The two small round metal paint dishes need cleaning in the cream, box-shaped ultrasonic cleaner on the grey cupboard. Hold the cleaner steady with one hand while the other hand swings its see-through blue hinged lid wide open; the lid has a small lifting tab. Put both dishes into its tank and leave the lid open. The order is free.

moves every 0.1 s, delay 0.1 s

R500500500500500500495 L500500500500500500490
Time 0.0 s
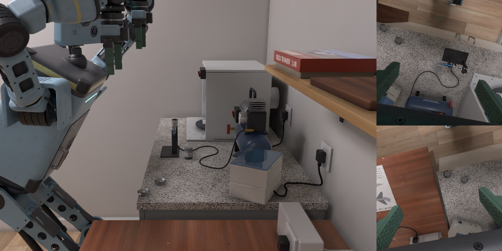C516 R448533511500600499499501600110e393503462 L456522591499600500499500600110e440504657

R508505500504504497500 L507507498502504497500
R522514499511511493494 L517519494505509493487
R530519496516516490500 L524527490507513491500
R532520494518518489495 L527529489507514490491
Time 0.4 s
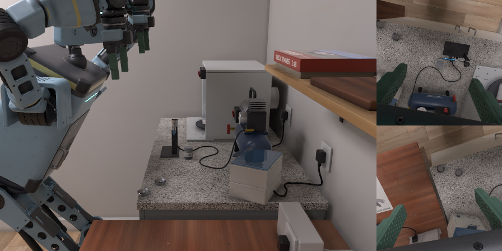C516 R454537511507599509509490599099e394505460 L461527589506600505508495600090e442505656

R530518494518517488500 L526528491507514490500
R528516495517517488495 L526528492508514490490e508508492
R527515493517517488500 L526528490507514490500e507507492
R526514490518517488494 L527528489507515489490
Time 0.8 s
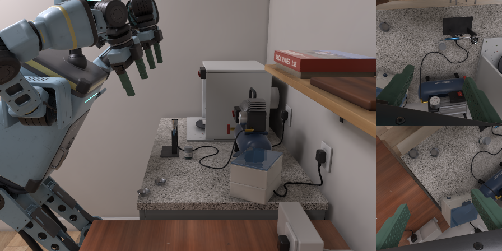C516 R466545508528591530529462588089e392518450 L473540586522597513527481594071e446509652

R525514488518516488500 L526528490507515489500
R524513488517516488495 L525527490507514490491
R524513489517516488500 L526527490507514490500
R523513488518516488495 L526527489507514490492
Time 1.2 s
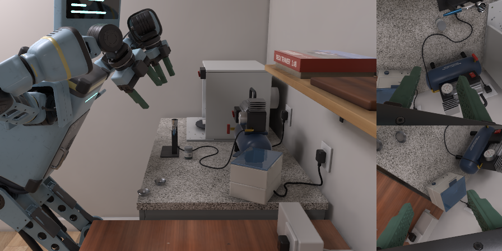C516 R477551504552574542539435565078e390536440 L484552581539591516543466584052e450514649

R522513488518515488500 L526527489507514490500
R522513489517514488494 L526527489507514489493
R522514490516513488500 L526527489507514489500
R523516492516513487495 L525527489507514490493
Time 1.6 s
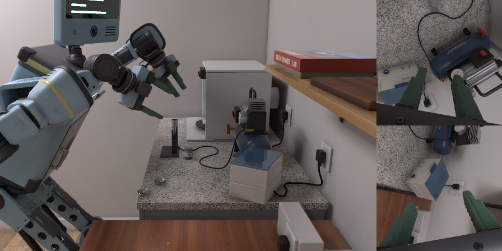C516 R487557499573551546537415537067e392563436 L495564577556581516553450569037e454519646

R523518495516512487500 L525527489507514490500
R523518499514510488495 L525527488507514490495
R523519504512508490500 L525526488507514490500
R523520509510506490494 L525526488507514490495
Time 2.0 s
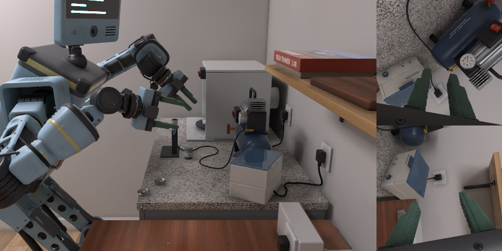C516 R497565498587527542525404511057e393587440 L506576572570571511557436551025e457525643

R525524515508504491500 L525527488507514489500
R528528522507502491495 L525527488507514489495
R531529529505500492500 L525527488507514490500
R531530535503499493495 L525526488507514490495
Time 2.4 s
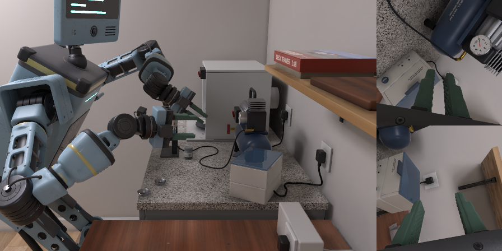C516 R508576507591510540512401498046e398603447 L517587567581558502555422531015e460531639

R529529537501498494500 L524527487507515490500
R527527536500497495494 L524526487507514490497
R524525533499496496500 L524527487507514490500
R522523530498496497495 L524527487507514490495
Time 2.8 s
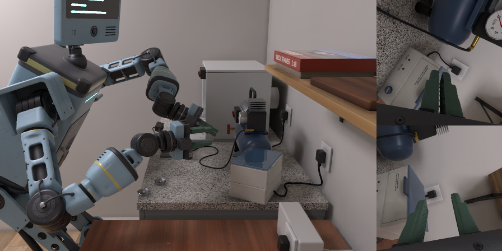C516 R520587523590502544504400496035e409619462 L528599562588547490548413510004e462539636

R520521528498496498500 L523527488507514490500
R520520529498496498500 L523527487507515489500
R514514521498497499500 L517520491505511492500
R506506509 L508509496
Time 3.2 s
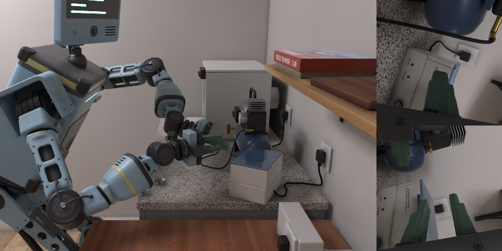C516 R528596536587500549500400499030e417623471 L538610557590535475534406491000e464549632

hold
hold
hold
R501501500
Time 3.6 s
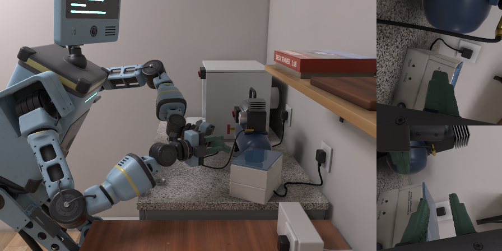C516 R529597537587500550500400500030e419623473 L538611556590534474533406490000e465552632

hold
L501499500
hold
hold
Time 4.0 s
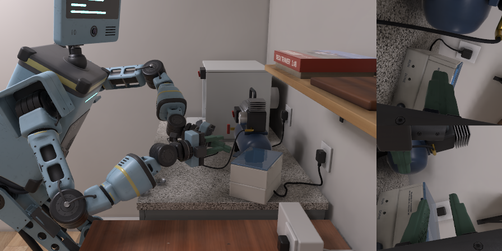C516 R529597537587500550500400500030e419623473 L539611556590534474533406490000e465552632

R501501500
R506509500
R512517500500501499500
R516520500
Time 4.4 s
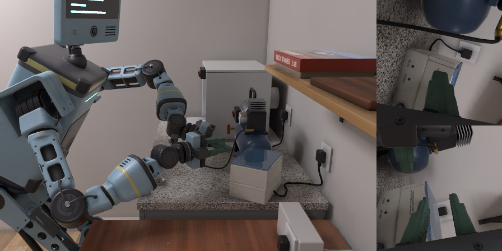C516 R531600537587500550500400500030e419623473 L539611556590534474533406490000e465552632

R517517499
R516511497
R515505496
R514501495
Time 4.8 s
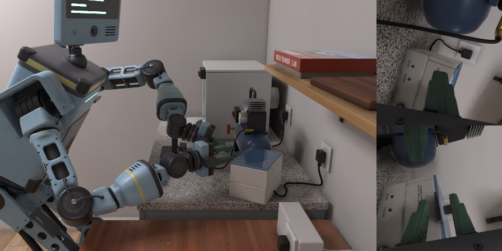C516 R538606537587499549499400500030e423622474 L539611556590534474533406490000e465552632

R513499496
R508500498
R503500499
hold
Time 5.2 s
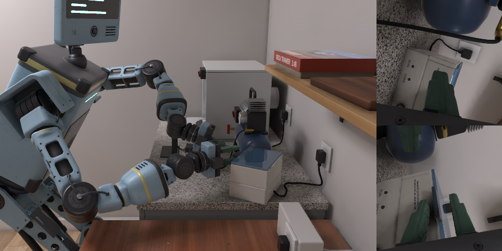C516 R542606536587500549499400500030e427619474 L539611556590534474533406490000e465552632

hold
R500500500500500500470
hold
hold
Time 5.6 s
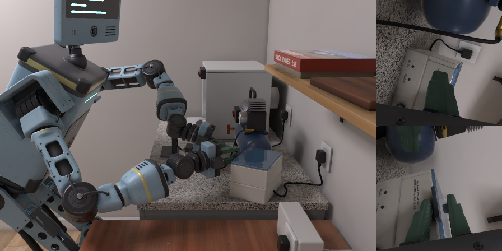C516 R542606536587500549499400500016e427619474 L539611556590534474533406490000e465552632

hold
R499497501
R497498502
R493498504
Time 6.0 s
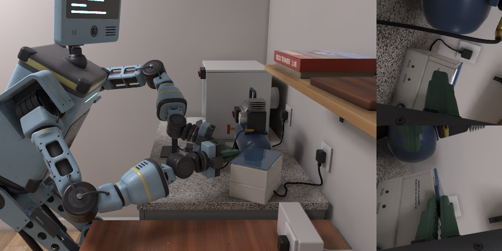C516 R542606536587501549501400501006e427619473 L539611556590534474533406490000e465552632

R488499507
R485500508
R484502509
R485504509
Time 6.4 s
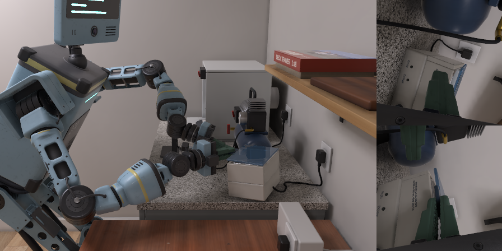C516 R538605538587500549499400502006e424622475 L539611556590534474533406490000e465552632

R491498506
hold
hold
hold
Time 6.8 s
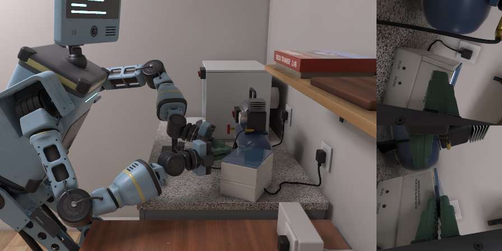C516 R535606539587501549501400501006e421625477 L539611556590534474533406490000e465552632

hold
hold
hold
hold
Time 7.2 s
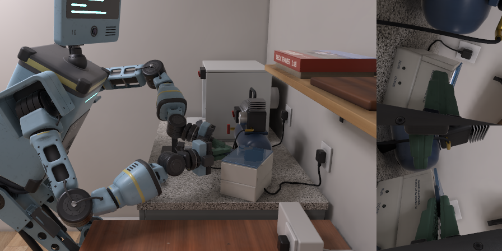C516 R535606540587501549501400501006e422625477 L539611556590534474533406490000e465552632

hold
hold
L500500500
L505501498
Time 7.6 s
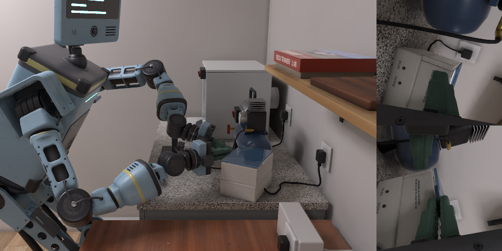C516 R535606540587501549501400501006e422625477 L539611556590534474533406490000e465552632

L512503496
L515504495
L515503495500501499500
L509502496
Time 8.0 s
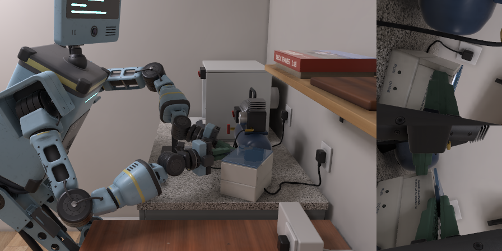C516 R535606540587501549501400501006e421625477 L544612554590534474533406490000e464554629

L504501499500500500500
L501500500
hold
hold
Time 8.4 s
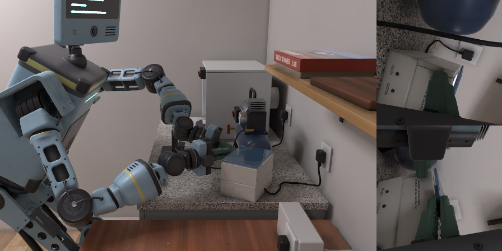C516 R535606540587501549501400501006e422625477 L545613554590534473532406490000e464556628

R498493500502499499516
R498487501503499499524
R499483500
R501482499502499501500
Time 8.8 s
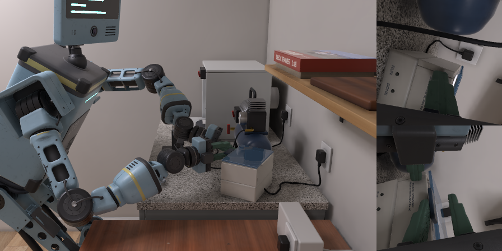C516 R535603540587500549500400499030e422625477 L545613554590534473533406490000e464556628

R504477497502499503500
R506473496503500504500 L501500500
R509470495503500505500
R511471494503500505500
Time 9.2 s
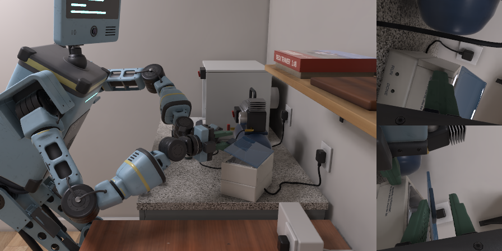C516 R537592539587502550505400495030e426621476 L545613554590534473533406490000e464556628

R514473492503500505500
R515475491503500505500 L501501499
R518477489502500505500
R520479488502500505500
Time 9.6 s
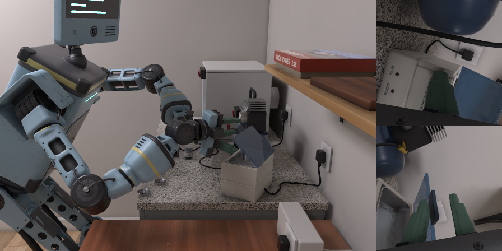C516 R543581535586507550513401491030e434613475 L546613554590534473532406490000e464556628

R521481487503500504500
R523483486503500504500
R524486485503500505500
R525488485503500505500
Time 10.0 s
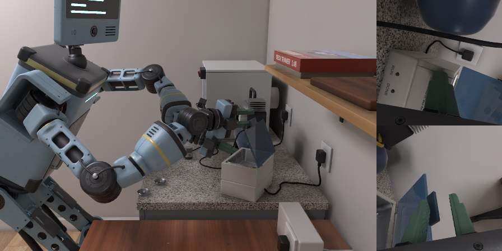C516 R553573530586511550519403488030e442604475 L546613554590534473532406490000e464556628

R526492485502500504500
R526495486502500504500 L501501500
R523498487502500504500
R520500488502500504500
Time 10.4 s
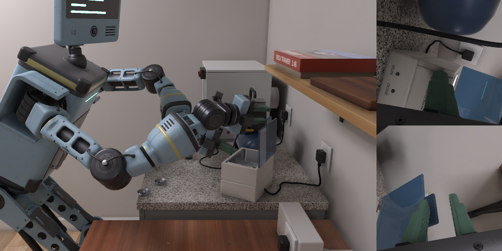C516 R564570524585515551526405485030e449596478 L546613554590534473532406490000e464556628

R516502490502500503500
R513501492
R507501496501501501500 L501500499
hold
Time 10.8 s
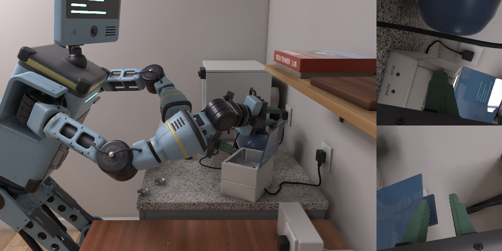C516 R570570520584517552529406483030e453591481 L546613554590534473533406490000e464556628

hold
hold
hold
L501500499
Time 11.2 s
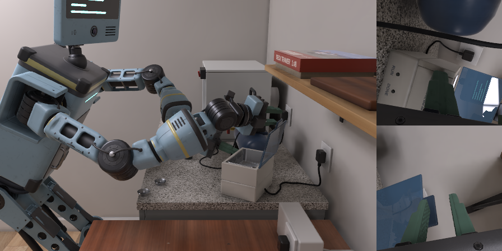C516 R570570520584517551530406482030e453590481 L546613554590534474533406490000e464556628

R492501502499500501500 L494497502
R477502505498500502500 L482492507
R462506507497499505506 L470484512500500500515
R453513506497498511500 L461479513
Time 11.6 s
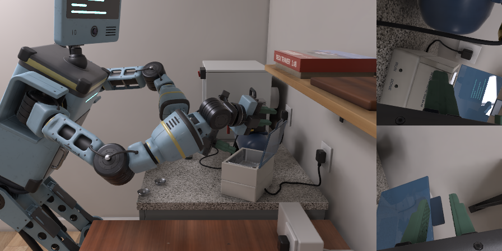C516 R564571521584520551532407484032e451592478 L541611556590534473533406490000e464553630

R450519503496497515506 L458476514500500500534
R448522501495497517500 L456474514
R447522501495497518505 L455472513500500500525
R446523501495497518500 L454472513
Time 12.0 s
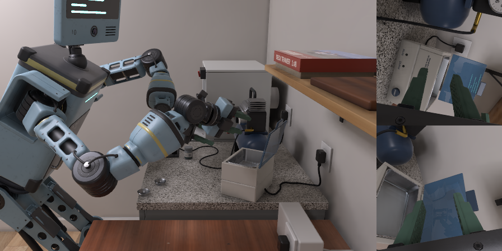C516 R542579522576540551551415491047e441594466 L523600561590534473533406490041e463541639

R447522501495496518506 L454473513500500500524
R447523501494496518500 L455474514
R447522501494497518505 L455473514500500500524
R446522500495497518500 L455473514
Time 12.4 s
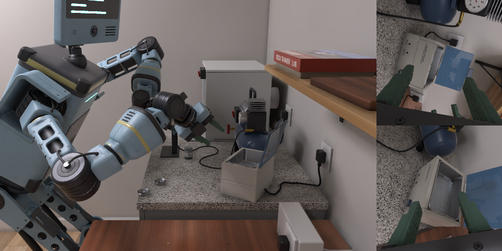C516 R520588521561562549571430500058e431592456 L503589567590534473533406490079e459528645

R446521500495497518505 L455473514500499500524
R446523499495497519500 L454473514
R449525500495496518503 L465479511500500500500
R453528500495496518500 L484490505
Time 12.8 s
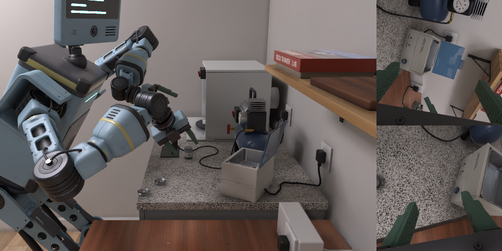C516 R497597521541579546587450507066e423588450 L483577572590534473532406490110e452517649

R457531499495497518500 L497498501
R461534498495498517500
R463536499495497516500 L500500500
R465536500496497516500
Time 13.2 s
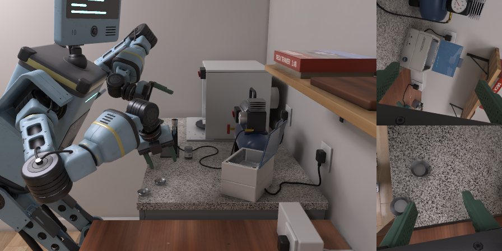C516 R479611520519590540596474513066e417587446 L482576573590534473533406490110e451515650

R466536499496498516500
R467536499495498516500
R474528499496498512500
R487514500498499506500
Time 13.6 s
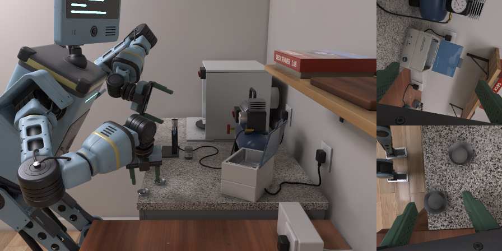C516 R464626520497594534598497518066e414590446 L481576573590534473533406490110e451515650

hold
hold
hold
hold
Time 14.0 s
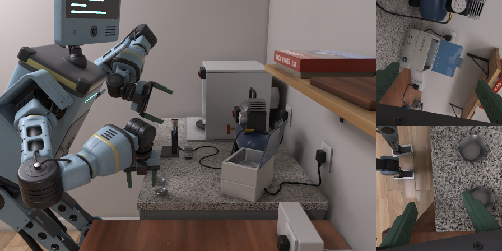C516 R463628519494594533598500518066e413591446 L481576573590534473533406490110e451515650

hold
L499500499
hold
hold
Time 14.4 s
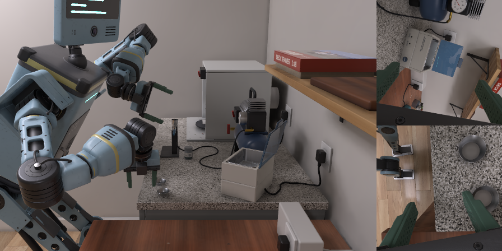C516 R463628519494594533598500518066e414591446 L481576573590534473533406490110e451515649

hold
R516500500
R533500501501500500500
R540501502
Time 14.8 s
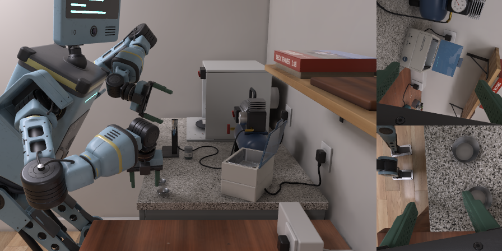C516 R467628520494594533598500518066e415592447 L481576572590534473533406490110e451515649

R537501502
R522500501
R508500500
hold
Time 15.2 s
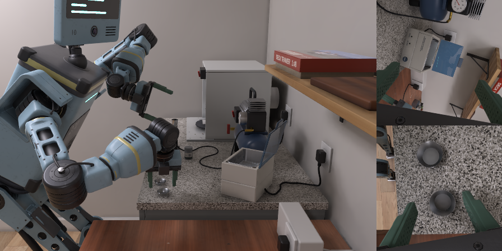C516 R479628520493594534598500518066e425596454 L481576573590534473533406490110e451515649

R500500500
R500501500500500500495
R500506500
R500511500500500499500
